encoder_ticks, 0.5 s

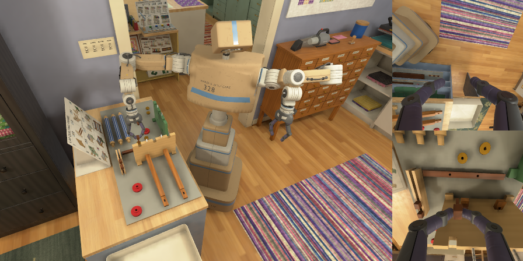R joints 109 65 -114 102 -66 6 -4, 413 -402 153, 20 16 -97, -65 76 -1, 9, tips 0 -13 144, 0 12 146. L joints 146 58 -117 132 -84 24 31, 321 351 299, 17 0 -99, 61 79 10, 44, tips 0 30 146, 0 -30 146. Torso joints 493. Base. Camera 1245 163 1116, -70 -18 -69, -28 96 3
3285,2787,751,3205,1301,2118,2007,9,0,-13,144,0,12,146,3704,2707,712,3547,1097,2322,2405,44,0,30,146,0,-30,146,493,0,0,2048

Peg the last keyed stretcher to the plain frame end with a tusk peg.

3306,2678,796,3474,1259,2059,2370,0,0,13,130,0,-28,118,3701,2708,710,3548,1099,2318,2406,44,0,31,146,0,-30,146,495,0,0,2048
